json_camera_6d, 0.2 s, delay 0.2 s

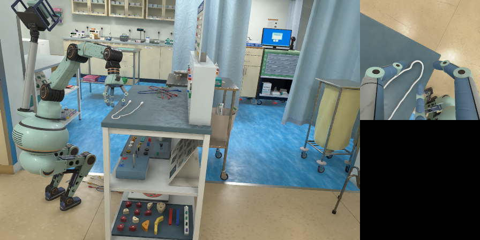R -333 -83 1387, 4 100 -4, -100 5 5, 63, tips 0 -39 147, 34 20 147, -34 20 147. Base. Camera 1336, 7 -94 -33
{"arm": {"position": [-0.333, -0.083, 1.387], "rotation": [-0.052, -0.037, -0.998, -0.998, 0.045, 0.050], "gripper": 0.063, "thumb": [0.000, -0.039, 0.147], "index": [0.034, 0.020, 0.147], "middle": [-0.034, 0.020, 0.147]}, "base": [0.000, 0.000, 0.000]}

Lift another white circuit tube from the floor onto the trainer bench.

{"arm": {"position": [-0.334, -0.099, 1.408], "rotation": [-0.019, -0.033, -0.999, -0.999, 0.040, 0.018], "gripper": 0.048, "thumb": [0.000, -0.032, 0.134], "index": [0.027, 0.015, 0.133], "middle": [-0.027, 0.016, 0.133]}, "base": [0.000, 0.000, 0.000]}
